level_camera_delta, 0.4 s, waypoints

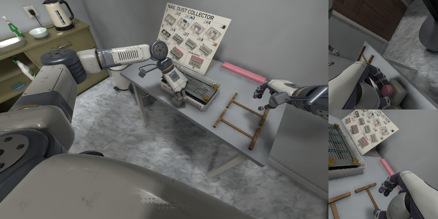R 359 368 300, 2 98 20, 7 -20 98, 34, tips 15 22 124, 23 71 125, 6 72 125, -10 40 66, -22 39 59. L 68 466 422, 24 95 18, -57 -1 82, 18, tips 15 -31 123, 24 -65 125, 6 -64 124, -10 -42 56, -22 -42 51. Base. Head 23 54. Camera 520, 0 81 58, 100 0 0

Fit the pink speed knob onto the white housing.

R500500500t500500500i500501500m500499500r500500500l500500500 L500502500500500500485t501490497i499506498m500504499r500501501l500500500 B500500500
